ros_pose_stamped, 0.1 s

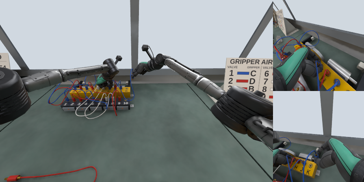R 767 -12 151, 1 69 -72, 100 0 0, 3, tips 16 32 124, 17 56 126, 7 45 63, -10 43 56, -22 42 51. L 746 150 81, 33 -16 -93, -43 -90 0, 3, tips 16 -33 124, 16 -60 125, 7 -44 68, -10 -41 61, -21 -40 54. Base. Camera 191 -4 430, 82 -4 -58, -4 -100 1
right_pose: {position: {x: 0.7671, y: -0.0121, z: 0.1507}, orientation: {x: -0.657, y: -0.656, z: -0.266, w: 0.261}}
right_gripper: {position: 0.0034}
right_thumb: {thumb_x: 0.0155, thumb_y: 0.0320, thumb_z: 0.1240}
right_index: {index_x: 0.0165, index_y: 0.0561, index_z: 0.1256}
right_middle: {middle_x: 0.0068, middle_y: 0.0447, middle_z: 0.0629}
right_ring: {ring_x: -0.0100, ring_y: 0.0432, ring_z: 0.0559}
right_little: {little_x: -0.0220, little_y: 0.0421, little_z: 0.0507}
left_pose: {position: {x: 0.7464, y: 0.1502, z: 0.0811}, orientation: {x: 0.959, y: -0.216, z: 0.180, w: 0.042}}
left_gripper: {position: 0.0033}
left_thumb: {thumb_x: 0.0155, thumb_y: -0.0334, thumb_z: 0.1236}
left_index: {index_x: 0.0159, index_y: -0.0595, index_z: 0.1251}
left_middle: {middle_x: 0.0066, middle_y: -0.0439, middle_z: 0.0681}
left_ring: {ring_x: -0.0097, ring_y: -0.0410, ring_z: 0.0606}
left_little: {little_x: -0.0212, little_y: -0.0404, little_z: 0.0541}
base: {forward: 0.0000, left: 0.0000, turn_left: 0.000}

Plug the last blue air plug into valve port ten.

right_pose: {position: {x: 0.7673, y: -0.0120, z: 0.1502}, orientation: {x: -0.657, y: -0.655, z: -0.265, w: 0.262}}
right_gripper: {position: 0.0000}
right_thumb: {thumb_x: 0.0174, thumb_y: 0.0471, thumb_z: 0.1191}
right_index: {index_x: 0.0191, index_y: 0.0396, index_z: 0.1189}
right_middle: {middle_x: 0.0068, middle_y: 0.0447, middle_z: 0.0628}
right_ring: {ring_x: -0.0101, ring_y: 0.0430, ring_z: 0.0558}
right_little: {little_x: -0.0214, little_y: 0.0417, little_z: 0.0509}
left_pose: {position: {x: 0.7462, y: 0.1507, z: 0.0796}, orientation: {x: 0.959, y: -0.216, z: 0.179, w: 0.042}}
left_gripper: {position: 0.0162}
left_thumb: {thumb_x: 0.0146, thumb_y: -0.0245, thumb_z: 0.1246}
left_index: {index_x: 0.0149, index_y: -0.0695, index_z: 0.1251}
left_middle: {middle_x: 0.0066, middle_y: -0.0439, middle_z: 0.0751}
left_ring: {ring_x: -0.0097, ring_y: -0.0407, ring_z: 0.0660}
left_little: {little_x: -0.0218, little_y: -0.0391, little_z: 0.0567}
base: {forward: -0.0001, left: 0.0001, turn_left: 0.001}
